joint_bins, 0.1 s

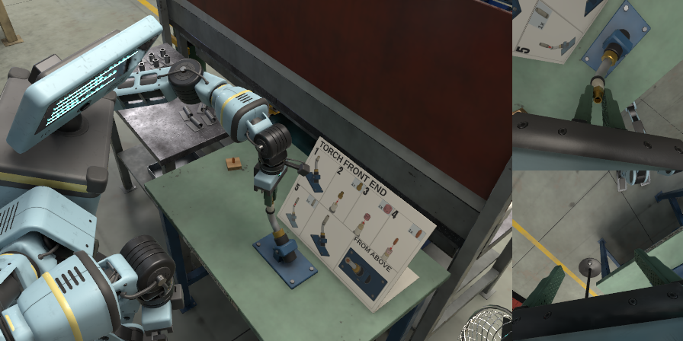R joints 55 118 -19 135 117 -84 31, 278 -414 286, 0 0 -100, 0 100 0, 110. L joints 126 -3 -107 59 -69 82 21, 562 -42 196, 0 0 -100, -60 -80 0, 15. Torso joints 437. Base. Camera 380 -843 1090, 13 71 -69, 99 -17 0

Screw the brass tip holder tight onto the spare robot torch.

128 128 128 128 128 128 128 255 126 128 131 128 124 130 89 0 128 128 128 128
